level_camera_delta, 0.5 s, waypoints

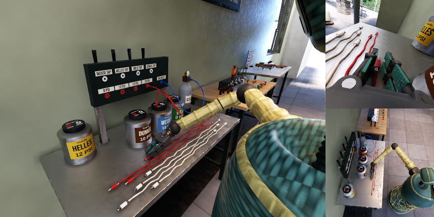R -75 602 749, -66 31 -69, -73 0 69, 21. Base. Camera 638, 0 39 92, 100 0 0

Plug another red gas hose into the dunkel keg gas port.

R498508498500501500501 B500500501
